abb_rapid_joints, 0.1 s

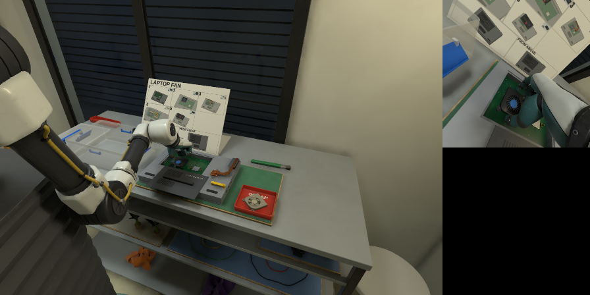R joints 9 8 89 -3 -62 20, 498 -307 839, 1 2 -100, 95 -30 0, 41, tips 15 8 124, 15 85 125, 6 44 73, -10 41 63, -22 40 57. Torso joints 441. Base. Camera -274 -514 1406, 84 3 -54, 5 -100 1
MoveAbsJ [8.7,7.8,88.7,-2.9,-61.7,19.5], vmax, fine, tool0;
g_MoveTo 41.4;
Set_thumb [15.1,8.1,124.4];
Set_index [14.6,85.1,125.1];
Set_middle [6.5,43.9,73.4];
Set_ring [-10.2,41.1,63.5];
Set_little [-22.2,40.0,57.1];
Set_torso [440.9];
Set_base [0.0,0.0,0.0];

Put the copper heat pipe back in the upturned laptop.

MoveAbsJ [8.9,8.5,92.7,-2.1,-65.9,19.3], vmax, fine, tool0;
g_MoveTo 45.5;
Set_thumb [15.1,5.0,124.3];
Set_index [14.6,88.0,125.1];
Set_middle [6.5,43.9,73.7];
Set_ring [-10.2,41.2,64.6];
Set_little [-21.8,40.0,58.6];
Set_base [0.0,0.1,0.0];
